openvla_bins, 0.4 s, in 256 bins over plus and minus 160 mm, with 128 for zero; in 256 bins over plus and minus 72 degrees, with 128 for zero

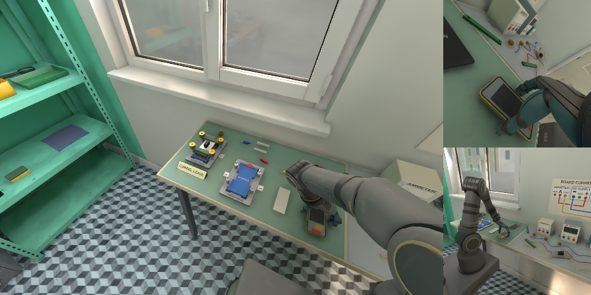R 314 225 586, 0 70 71, 92 28 -28, 73, tips 13 -4 105, 18 82 106, 4 82 105. Base. Head 26 45. Camera 593, 0 -70 -71

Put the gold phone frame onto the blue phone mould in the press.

128 128 128 128 128 128 184 128 132 128 128 122 128 128 123 128 128 128 128 128 128
